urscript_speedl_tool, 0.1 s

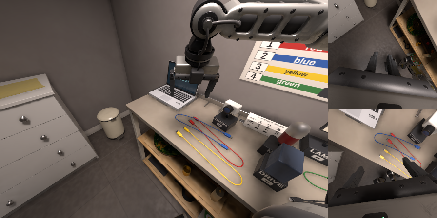R 91 195 337, 3 97 26, 100 0 -9, 110. L -377 154 136, 2 94 35, 100 0 -4, 26. Base. Head -18 38. Camera 433, 0 62 78, 100 0 0

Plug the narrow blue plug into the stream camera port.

speedl(in_tool([0.001, 0.004, 0.001, 0.00, 0.00, 0.00]), a=5) # right
rq_move(0) # right
speedl(in_tool([0.001, 0.004, 0.001, 0.00, 0.00, 0.00]), a=5) # left
rq_move(194) # left
set_base([0.000, 0.000, -0.43])
set_head([0.00, 0.00])
